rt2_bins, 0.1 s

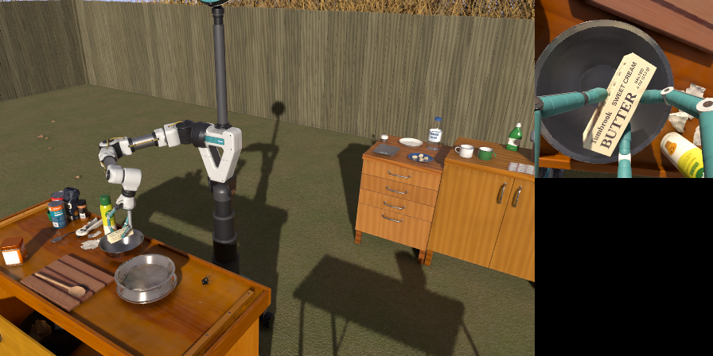R 541 -223 1032, 20 -23 -95, -29 -94 17, 39, tips 0 -28 199, 20 14 199, -21 13 199. Base. Camera 1668 1125 2081, -80 -41 -42, -46 89 1

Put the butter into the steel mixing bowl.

0 128 128 120 128 128 128 219 128 128 128 128 128 128 128 128 128 128 128 128
